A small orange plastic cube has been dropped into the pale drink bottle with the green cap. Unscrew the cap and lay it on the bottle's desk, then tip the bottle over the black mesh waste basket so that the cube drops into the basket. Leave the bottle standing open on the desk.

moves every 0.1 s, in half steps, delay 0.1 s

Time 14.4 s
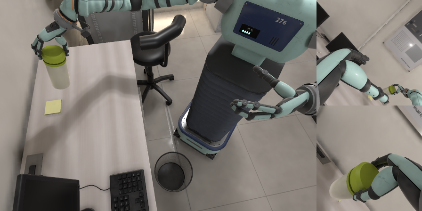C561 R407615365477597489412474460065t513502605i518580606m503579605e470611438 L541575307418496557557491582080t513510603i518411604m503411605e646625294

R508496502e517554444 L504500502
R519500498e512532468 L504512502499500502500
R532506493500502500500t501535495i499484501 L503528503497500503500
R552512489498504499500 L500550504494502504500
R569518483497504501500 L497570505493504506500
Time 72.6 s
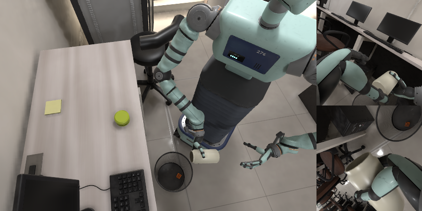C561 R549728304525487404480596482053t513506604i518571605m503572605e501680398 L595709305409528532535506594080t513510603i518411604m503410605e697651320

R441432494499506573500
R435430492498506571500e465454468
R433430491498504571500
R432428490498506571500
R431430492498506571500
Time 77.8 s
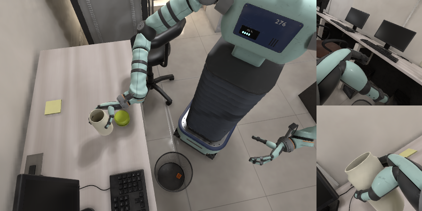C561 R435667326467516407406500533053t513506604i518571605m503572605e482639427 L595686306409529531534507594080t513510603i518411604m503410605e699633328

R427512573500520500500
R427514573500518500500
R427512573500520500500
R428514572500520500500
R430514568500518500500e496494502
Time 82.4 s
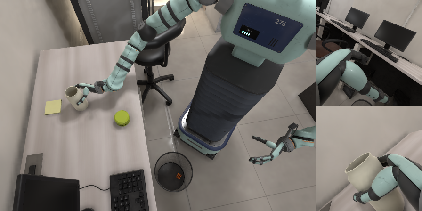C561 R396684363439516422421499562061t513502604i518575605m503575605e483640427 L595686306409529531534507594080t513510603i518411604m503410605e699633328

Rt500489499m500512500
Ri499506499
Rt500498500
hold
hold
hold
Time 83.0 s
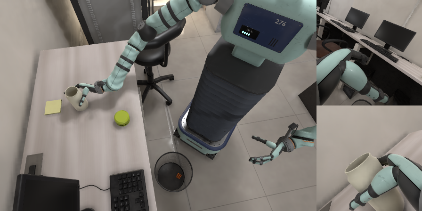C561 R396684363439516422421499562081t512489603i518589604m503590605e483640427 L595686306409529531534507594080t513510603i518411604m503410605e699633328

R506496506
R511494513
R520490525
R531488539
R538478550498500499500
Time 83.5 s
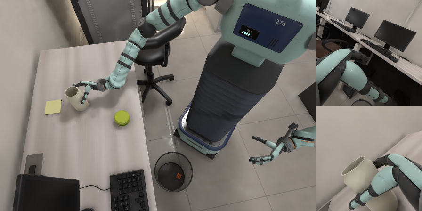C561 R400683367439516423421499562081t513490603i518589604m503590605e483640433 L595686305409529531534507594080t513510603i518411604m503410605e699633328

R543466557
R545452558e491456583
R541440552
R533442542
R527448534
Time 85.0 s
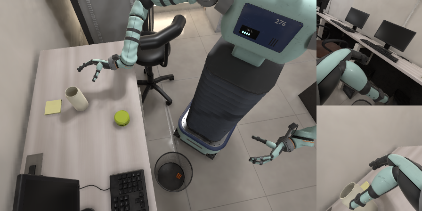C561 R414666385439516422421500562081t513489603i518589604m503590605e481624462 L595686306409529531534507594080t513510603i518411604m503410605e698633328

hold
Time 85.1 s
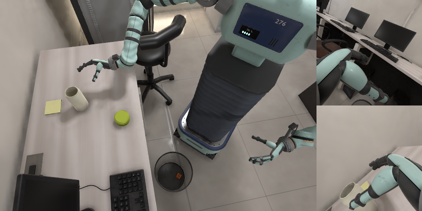C561 R414666385439516422421500562081t513489603i518589604m503590605e481624462 L595686306409529531534507594080t513510603i518411604m503410605e698633328

hold
hold
hold
hold
hold
hold
hold
hold
hold
hold
hold
hold
hold
hold
hold
hold
hold
hold
hold
hold
hold
hold
hold
hold
hold
hold
hold
hold
hold
hold
hold
hold
hold
hold
hold
hold
hold
hold
hold
hold
hold
hold
hold
hold
hold
hold
hold
hold
hold
hold
hold
hold
hold
hold
hold
hold
hold
hold
hold
hold
hold
R502496501
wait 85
done
